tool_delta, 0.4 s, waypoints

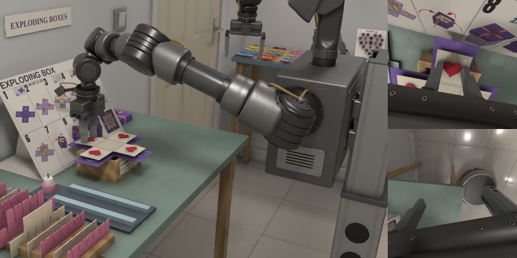R 199 380 1757, 0 100 0, 99 0 -10, 110. L -283 561 1356, 0 100 0, 40 0 92, 35. Base. Camera 653, 2 36 93, 100 -5 0

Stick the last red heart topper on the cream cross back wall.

R500500500 L500501500500500500512 B500500500
